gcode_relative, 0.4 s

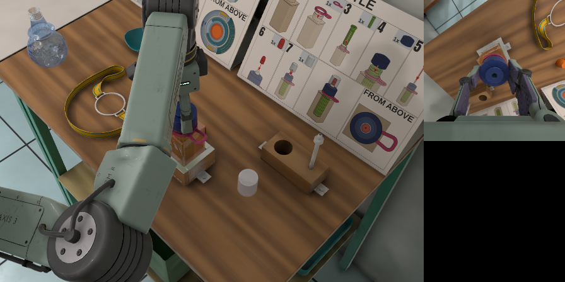R 641 -32 167, 0 0 -100, 25 97 0, 54. Camera 386 -564 863, 31 51 -80, 86 -52 0

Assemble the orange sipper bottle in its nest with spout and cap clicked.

G91 G1 X0.7 Y-0.3 Z-0.3 A0.0 B0.0 C-46.9 S44.3
